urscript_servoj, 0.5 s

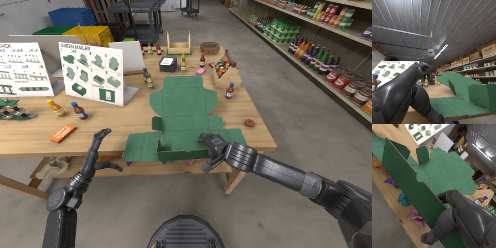R joints 37 44 -61 128 18 -68 49, 404 -88 845, 17 7 -98, 89 42 18, 96, tips 16 -9 123, 21 106 124, 4 107 125, -13 107 122, -28 104 102. L joints -18 11 26 109 122 -50 -62, 383 273 898, 62 -73 -30, -59 -18 -78, 96, tips 15 37 106, 21 -129 107, 4 -130 108, -13 -131 105, -31 -125 83. Torso joints 290. Base. Head 0 46. Camera 90 0 1379, 67 0 -75, 0 -100 0
servoj([0.6467, 0.7629, -1.0640, 2.2407, 0.3064, -1.1862, 0.8471]) # right
rq_move(0) # right
set_thumb([0.016, -0.009, 0.123]) # right
set_index([0.021, 0.106, 0.124]) # right
set_middle([0.004, 0.107, 0.125]) # right
set_ring([-0.013, 0.107, 0.122]) # right
set_little([-0.028, 0.104, 0.102]) # right
servoj([-0.3098, 0.1844, 0.4588, 1.8939, 2.1309, -0.8724, -1.0776]) # left
rq_move(0) # left
set_thumb([0.015, 0.037, 0.106]) # left
set_index([0.021, -0.129, 0.107]) # left
set_middle([0.004, -0.130, 0.108]) # left
set_ring([-0.013, -0.131, 0.105]) # left
set_little([-0.031, -0.125, 0.083]) # left
set_torso([0.290])
set_base([0.000, 0.000, 0.0000])
set_head([-0.0002, 0.8006])

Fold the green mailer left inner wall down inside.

servoj([0.6528, 0.7582, -1.0708, 2.2259, 0.3396, -1.1990, 0.8375]) # right
rq_move(31) # right
set_thumb([0.015, -0.008, 0.123]) # right
set_middle([0.006, 0.093, 0.127]) # right
servoj([-0.1904, 0.1309, 0.4281, 1.7256, 2.2087, -0.9714, -1.2850]) # left
set_thumb([0.015, 0.036, 0.107]) # left
set_ring([-0.012, -0.131, 0.104]) # left
set_little([-0.031, -0.124, 0.084]) # left
set_base([0.000, 0.000, -0.0002])
